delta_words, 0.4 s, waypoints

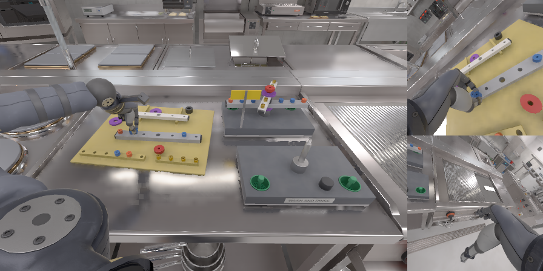R 516 151 3, 0 100 0, 66 0 75, 96, tips 15 -12 123, 21 106 124, 4 106 125, -13 107 122, -28 104 102. L -248 436 569, 0 100 -1, -2 -1 -100, 3, tips 16 -34 124, 16 -60 125, 7 -44 64, -10 -41 57, -22 -41 52. Base. Head 41 39. Camera 502, 0 64 77, 100 0 0

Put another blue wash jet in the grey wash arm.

R right 0 L right 20 down 13 away 19 tipaway 0 close 3t501488496i501511497m500499499r499499499l500499499 B500500500
